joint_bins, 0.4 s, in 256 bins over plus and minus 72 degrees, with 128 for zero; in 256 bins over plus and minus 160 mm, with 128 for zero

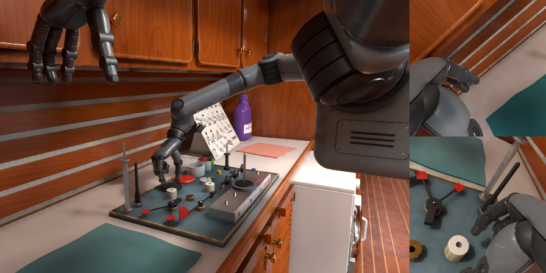R joints 81 49 -96 75 139 -46 -53, 606 -102 66, -18 6 -98, 29 96 0, 28, tips 17 16 124, 26 77 125, 6 44 75, -13 40 67. L joints 61 138 -39 141 114 -53 35, 429 335 397, 0 0 -100, -100 0 0, 96, tips 17 13 122, 29 -106 123, 6 -107 125, -18 -107 121. Torso joints 764. Base. Camera 48 630 390, 49 -85 -20, -87 -50 -1

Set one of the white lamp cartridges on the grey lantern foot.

123 124 128 127 126 132 129 52 128 133 128 127 123 128 128 128 128 128 128 128 128 128 128 128 128 128 128 255 128 128 128 128 128 128 128 128 128 128 128 128 128 128 128 128
